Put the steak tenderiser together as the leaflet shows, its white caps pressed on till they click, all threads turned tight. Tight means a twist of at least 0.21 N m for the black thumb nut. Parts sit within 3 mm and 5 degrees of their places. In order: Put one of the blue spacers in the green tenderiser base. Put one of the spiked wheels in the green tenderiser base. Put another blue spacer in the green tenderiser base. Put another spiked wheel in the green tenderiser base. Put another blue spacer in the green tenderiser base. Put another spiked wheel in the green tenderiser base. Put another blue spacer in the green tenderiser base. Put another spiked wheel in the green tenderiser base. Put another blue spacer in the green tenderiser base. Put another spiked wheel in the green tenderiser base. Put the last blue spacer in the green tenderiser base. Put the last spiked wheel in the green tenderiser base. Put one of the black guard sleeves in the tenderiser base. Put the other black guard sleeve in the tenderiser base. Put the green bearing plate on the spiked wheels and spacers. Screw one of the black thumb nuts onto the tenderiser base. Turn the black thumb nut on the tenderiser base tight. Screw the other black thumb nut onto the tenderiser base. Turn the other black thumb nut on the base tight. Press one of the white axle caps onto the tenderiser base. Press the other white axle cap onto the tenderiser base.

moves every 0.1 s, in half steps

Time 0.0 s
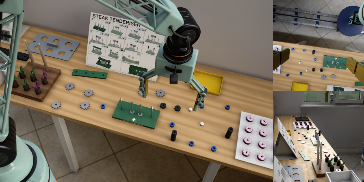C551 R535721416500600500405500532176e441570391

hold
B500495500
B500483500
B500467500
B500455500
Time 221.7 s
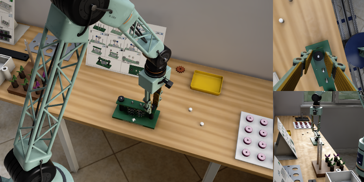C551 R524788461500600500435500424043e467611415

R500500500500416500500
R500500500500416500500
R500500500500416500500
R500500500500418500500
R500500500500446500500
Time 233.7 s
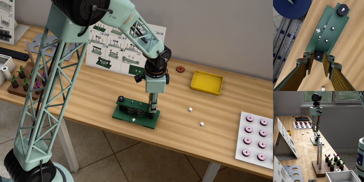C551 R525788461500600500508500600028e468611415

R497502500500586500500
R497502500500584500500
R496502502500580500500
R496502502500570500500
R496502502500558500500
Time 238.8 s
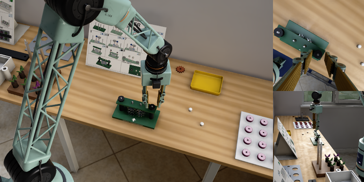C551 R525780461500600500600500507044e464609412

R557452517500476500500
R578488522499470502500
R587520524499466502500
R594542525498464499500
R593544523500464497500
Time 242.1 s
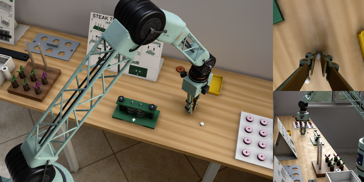C551 R575811474501600500572500569017e506640431

R499470502
R496440502500498500500
R482410503499496502500
R466408506499494502500
R436418511499488502500
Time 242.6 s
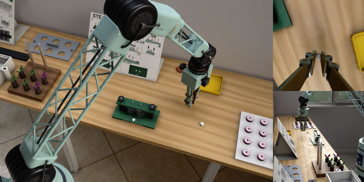C551 R572795475501600500571499571017e498632426

R409438518499484502500
R394464520499480502500
R388476518499480504500
R385482513499480504500
R384482504499480504500
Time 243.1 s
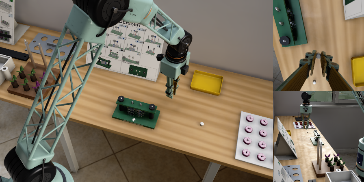C551 R545785480502600500558499581017e478619425

R384480491499478504500
R385482478499478507500
R387482470499480507500
R392482464500480506500
R399486464499482504500
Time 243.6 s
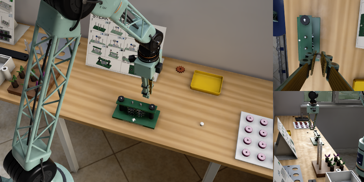C551 R516780475502600501542498591017e458608417

R412492468498484506500
R436506477498488506500
R457516482498492506500
R478516492
hold
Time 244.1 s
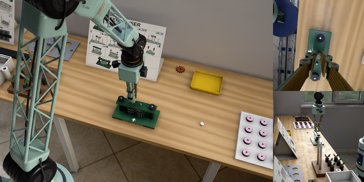C551 R501781469501600500533500594017e451605414

hold
R500500500
R498502499500498500500
R500510500
R500520500
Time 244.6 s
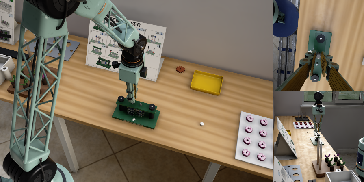C551 R501782469500600500532500595017e451605414

R500526500
R500526500
R500524500
R500522500
R500516500
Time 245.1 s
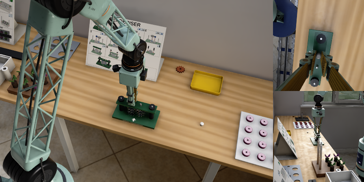C551 R501787469500600500532500595017e454607418

hold
hold
hold
R499504502
R499496502
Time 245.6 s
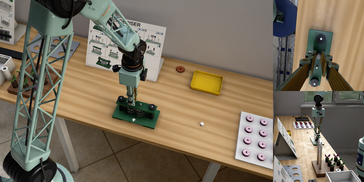C551 R501787469500600500532500595017e454607418

R499494502
hold
hold
R500500500
hold
R500500500500500500500
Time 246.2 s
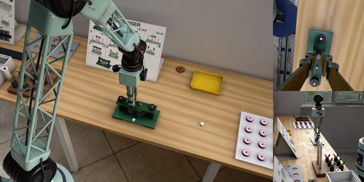C551 R501787469500600500532500595017e454607418

hold
R500500500500500500513
hold
hold
hold
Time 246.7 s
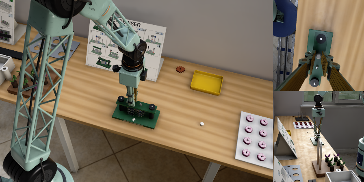C551 R501787469500600500532500595027e455607418

hold
hold
hold
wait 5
R503462500500500500508
R513428498
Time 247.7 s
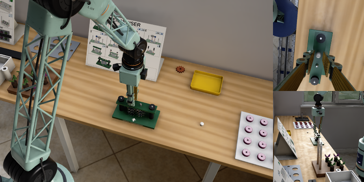C551 R501785469500600500532500595030e453606416

R545424491
R580458486
R604494483
R608516481
R612530482
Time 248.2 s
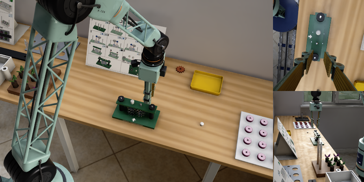C551 R523777465499600500532500595038e459606411

R610532478
R610532478
R610532478
R612530479
R612530479
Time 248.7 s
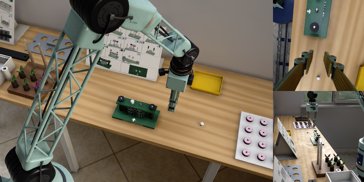C551 R548783460498600500532500595038e480616414

R609532480
R610532478
R610534478
R606536480
R591544482
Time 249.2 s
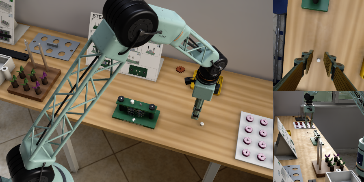C551 R578792454498600500532501595038e500628414

R571552487
R545554491
R522546495
R507528498
R501512498
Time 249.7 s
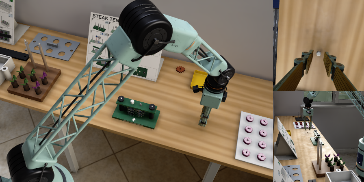C551 R586802452499600500532500595038e510636416

hold
hold
R502520501
R502538501
R502544501
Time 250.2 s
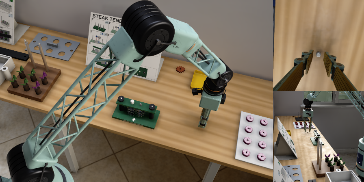C551 R587808453500600500532500595038e511638417

R500532500
R500518500
hold
hold
hold
R500500500500500500470
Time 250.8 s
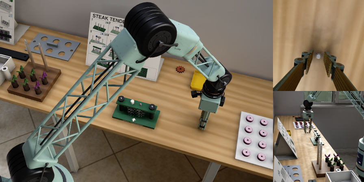C551 R587811453500600500532500595038e513640418

hold
hold
hold
hold
hold
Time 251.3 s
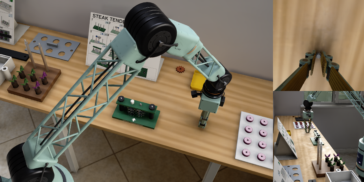C551 R587811453500600500532500595017e513640418

hold
hold
R500472500
R497440500
R482410503
R464406506
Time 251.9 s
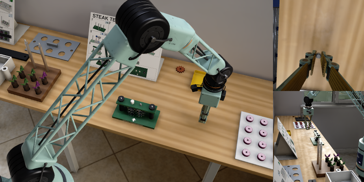C551 R585798453501600500532499595017e508634415

R434418510
R409440515
R392464519
R385474518
R384482517
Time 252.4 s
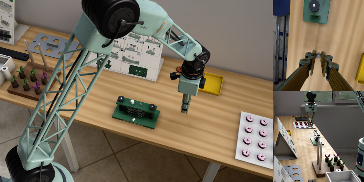C551 R563785457502600500532499595017e487619413

R384482517
R382480518
R384480520
R382482518
R386484517
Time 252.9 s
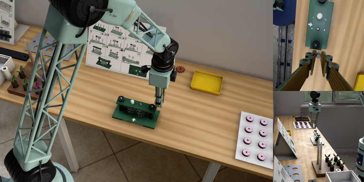C551 R533780462503600500532499595017e467610413

R395486516
R409492515
R430506512
R454516508
R476516503
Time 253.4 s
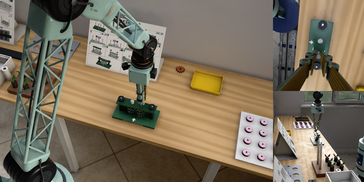C551 R511780465501600500532500595017e455606412

hold
hold
hold
R500510503
R500520503
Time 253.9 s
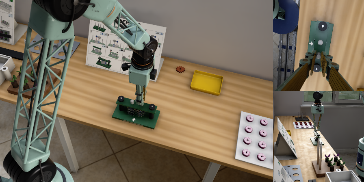C551 R511781465500600500532500595017e456606413

R499526502
R498526499
R500526500
R500524500
R500514500
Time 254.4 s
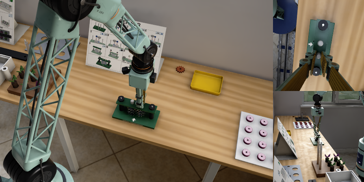C551 R511787466500600500532500595017e460608416

hold
hold
R500504500
R500496500
R500494500
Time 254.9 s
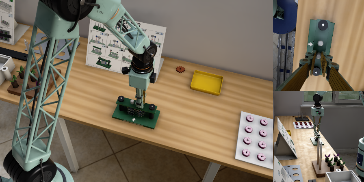C551 R511787466500600500532500595017e459608416

hold
hold
R500500500
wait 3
R500500500500500500513
hold
hold
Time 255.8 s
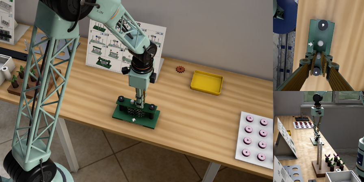C551 R511787466500600500532500595017e459608416

hold
hold
hold
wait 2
R500468500500500500540
R500436500500500500540
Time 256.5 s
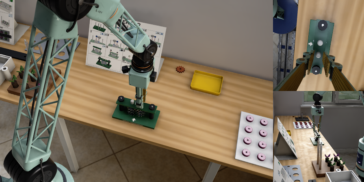C551 R511783466500600500532500595034e458607415

R498412499500500500540
R500416500500500500540
R500420500499500502540
R500432500499500502540
R502448501499500502537
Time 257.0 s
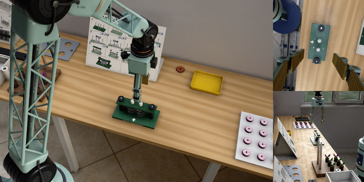C551 R511763466501600501532499595105e447601404

R500460500
R500478500
R500494500
R500502500
hold
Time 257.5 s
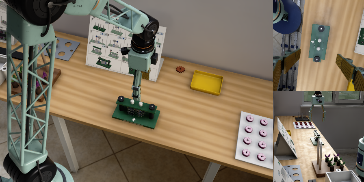C551 R511758466500600500532500595120e444600402

hold
hold
hold
hold
hold
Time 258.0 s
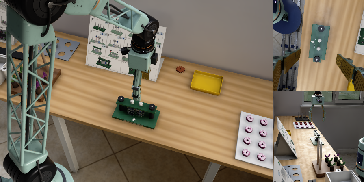C551 R511759466500600500532500595120e445600402

hold
hold
hold
hold
hold
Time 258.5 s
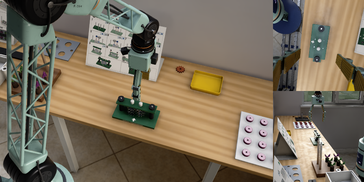C551 R511759466500600500532500595120e445600402

done
